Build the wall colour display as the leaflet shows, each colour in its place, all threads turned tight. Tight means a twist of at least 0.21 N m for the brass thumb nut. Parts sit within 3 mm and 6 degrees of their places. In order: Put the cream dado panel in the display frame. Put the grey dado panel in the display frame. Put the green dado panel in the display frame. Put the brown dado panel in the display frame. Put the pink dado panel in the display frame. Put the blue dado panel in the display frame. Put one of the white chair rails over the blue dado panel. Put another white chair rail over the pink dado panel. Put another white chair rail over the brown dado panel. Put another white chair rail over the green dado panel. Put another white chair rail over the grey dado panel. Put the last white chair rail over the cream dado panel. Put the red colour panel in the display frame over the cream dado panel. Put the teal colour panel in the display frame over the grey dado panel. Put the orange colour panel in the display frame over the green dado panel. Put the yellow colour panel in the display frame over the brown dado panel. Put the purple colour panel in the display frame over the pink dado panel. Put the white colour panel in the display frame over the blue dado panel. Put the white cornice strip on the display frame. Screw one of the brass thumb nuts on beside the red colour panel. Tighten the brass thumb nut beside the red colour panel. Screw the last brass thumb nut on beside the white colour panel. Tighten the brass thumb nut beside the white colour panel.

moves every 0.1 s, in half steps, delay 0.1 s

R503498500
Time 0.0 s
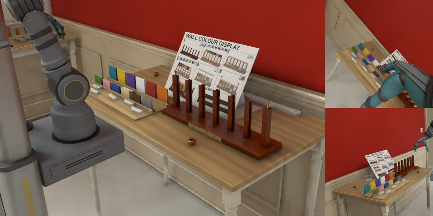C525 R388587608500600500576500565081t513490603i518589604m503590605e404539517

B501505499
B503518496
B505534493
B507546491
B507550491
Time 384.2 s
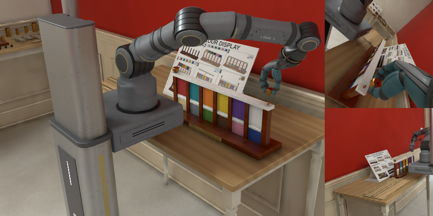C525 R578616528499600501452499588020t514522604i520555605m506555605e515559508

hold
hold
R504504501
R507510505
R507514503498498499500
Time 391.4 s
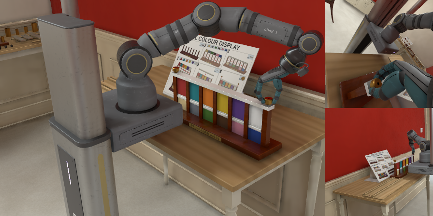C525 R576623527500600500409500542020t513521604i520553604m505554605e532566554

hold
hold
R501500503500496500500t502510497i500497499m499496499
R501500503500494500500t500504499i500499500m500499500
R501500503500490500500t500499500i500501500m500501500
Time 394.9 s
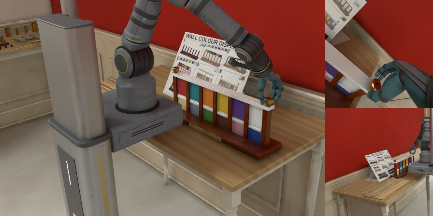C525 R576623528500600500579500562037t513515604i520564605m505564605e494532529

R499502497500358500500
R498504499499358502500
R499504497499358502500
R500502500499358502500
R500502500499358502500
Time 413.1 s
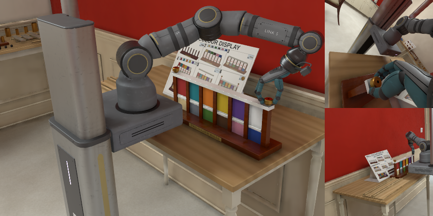C525 R577624527500600500401500515025t513521604i520560605m505558605e532568558

R500498500499360502500m500508500
R500498500499358502500i500502500m501507500
R500498500497358501500m500502500
R499498502498358499500t500499500m500499500
R499498502498358499500t500499500e403414540
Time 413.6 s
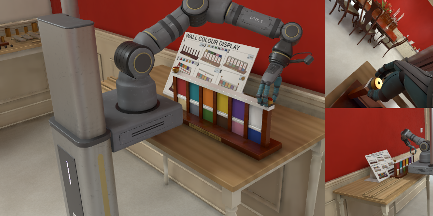C525 R577624527500600500430500428036t513516604i520564605m505565605e523560572

R499498502499358502500
R499500502499358502500
R499500502500358500500
R499500502500360500500
R499502502500364500500
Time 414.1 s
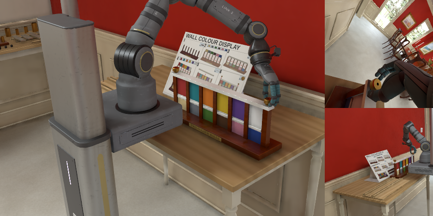C525 R577624527499600500529500404036t513515604i520564605m505564605e503541574

R499504502502370501500
R499502502503394499500
R500498500503422497500
R502496501501444496500
R502496501501454498500
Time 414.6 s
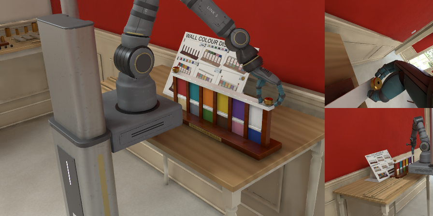C525 R576625527499600499590501457036t513515604i520564605m505564605e493530554

R502496501500456500500
R501498498500456500500
R500498500502454501500
R500498500502448501500e499502452
R502498501502440501500
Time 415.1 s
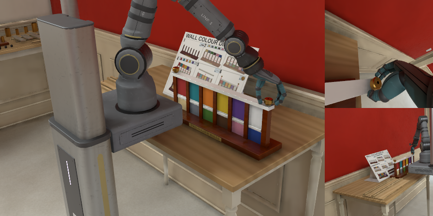C525 R576624527499600499600501493036t513515604i520564605m505564605e490529540

R504498501501436498500
R504498501501432498500
R504498501501412498500
R502498501500388500500
R503500499502368501500
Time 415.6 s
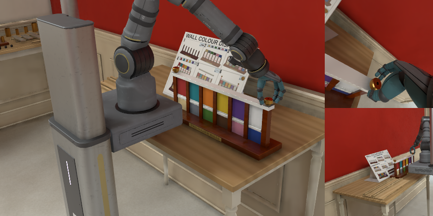C525 R577624528500600499591501542036t513515604i520564605m505564605e492531532

R501500498502360501500
R499502497502358501500
R499502497499358502500
R498502499499360502500
R500502500497360501500
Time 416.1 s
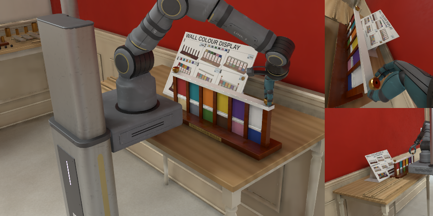C525 R577624527501600500509500600036t513515604i520564605m505564605e506543519

R500504500497360501500
R500504500497364501500
R500502500497400503500
hold
R499500502497482501500
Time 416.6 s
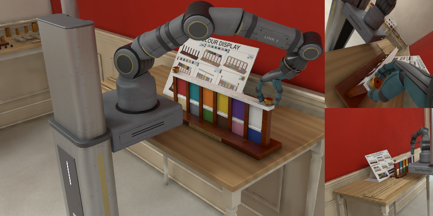C525 R577624527500600501426500567036t513515604i520564605m505564605e522558520

hold
hold
R502500501497502501500t500502500i500498500m500498500
R500500500499506502500t500505500i500495500m500495500
R500500500500508500500
